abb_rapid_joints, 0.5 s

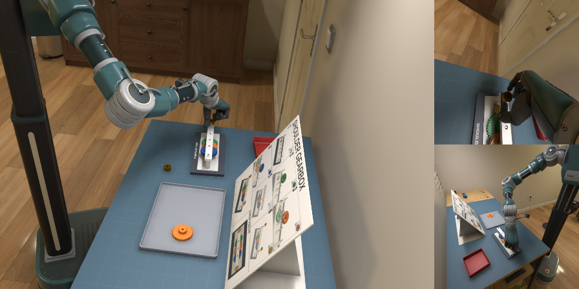R joints 29 50 -54 98 55 -43 -4, 502 -150 63, -1 0 -100, 74 67 -1, 18, tips 17 24 107, 17 70 108, 6 44 74, -10 41 64, -21 39 59. Torso joints 826. Base. Camera 85 -1275 801, 30 77 -57, 94 -32 7
MoveAbsJ [29.0,49.8,-54.3,98.0,55.2,-43.2,-4.2], vmax, fine, tool0;
g_MoveTo 17.7;
Set_thumb [17.2,23.9,106.7];
Set_index [17.2,69.5,108.2];
Set_middle [5.8,43.7,74.1];
Set_ring [-9.8,40.5,64.0];
Set_little [-21.3,38.8,59.1];
Set_torso [825.9];
Set_base [0.0,0.0,0.0];

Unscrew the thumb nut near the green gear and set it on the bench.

MoveAbsJ [14.7,34.3,-39.9,106.4,4.8,-73.4,57.8], vmax, fine, tool0;
Set_thumb [17.2,23.8,106.7];
Set_middle [5.9,43.7,74.5];
Set_ring [-9.8,40.5,66.0];
Set_little [-21.3,38.8,59.7];
